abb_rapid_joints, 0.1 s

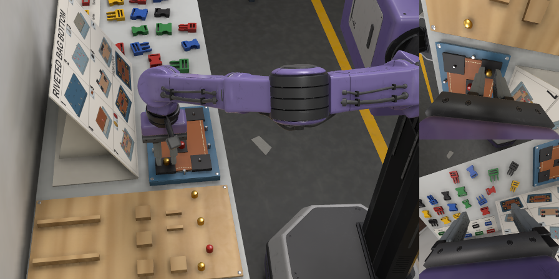R joints 141 12 12 71 7 -86 32, 598 -266 1104, 0 0 -100, 0 100 0, 94. L joints 107 26 52 82 91 74 120, 564 150 896, 0 0 -100, 100 7 0, 22. Torso joints 770. Base. Camera 510 1043 1848, -3 -70 -71, -100 4 1
T_ROB_R: MoveAbsJ [140.9,11.9,12.0,71.1,7.3,-85.7,32.4], vmax, fine, tool0;
T_ROB_R: g_MoveTo 94.0;
T_ROB_L: MoveAbsJ [106.9,25.6,51.8,82.3,90.7,74.3,119.7], vmax, fine, tool0;
T_ROB_L: g_MoveTo 21.8;
Set_torso [770.1];
Set_base [0.0,0.0,0.0];

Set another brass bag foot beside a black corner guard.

T_ROB_R: MoveAbsJ [141.0,11.8,12.0,71.2,7.3,-85.6,32.5], vmax, fine, tool0;
T_ROB_L: MoveAbsJ [109.7,29.5,50.9,85.8,90.3,75.2,118.3], vmax, fine, tool0;
